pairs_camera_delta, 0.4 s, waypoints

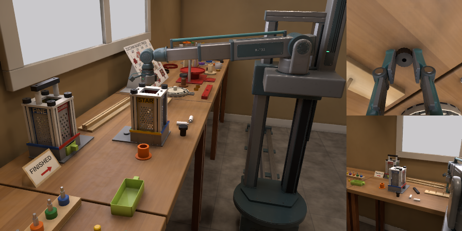R -136 -94 1552, -2 93 37, -51 -33 80, 24. Base. Camera 508, 2 -93 -37

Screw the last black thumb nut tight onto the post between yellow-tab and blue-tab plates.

position x=+14 y=-31 z=-81 rotation rx=+0.4 ry=-21.8 rz=-8.7 grip=-6
